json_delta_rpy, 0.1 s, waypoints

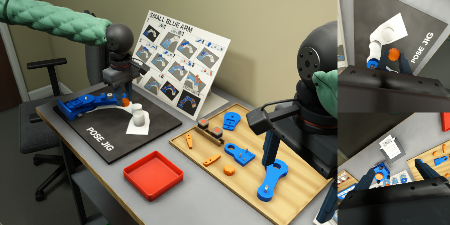R 525 -331 299, 0 0 -100, 32 95 0, 110. L 638 284 108, 0 0 -100, -100 -7 0, 29. Base. Camera 160 -435 663, 56 59 -58, 73 -68 1

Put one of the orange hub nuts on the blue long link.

{"right": {"position": {"x": -0.8, "y": 0.6, "z": -0.3}, "rotation": {"roll": -0.1, "pitch": 0.0, "yaw": 0.3}}, "left": {"position": {"x": -25.1, "y": 83.8, "z": 0.2}, "rotation": {"roll": 0.3, "pitch": 0.3, "yaw": 2.6}, "grip": 0.00}}
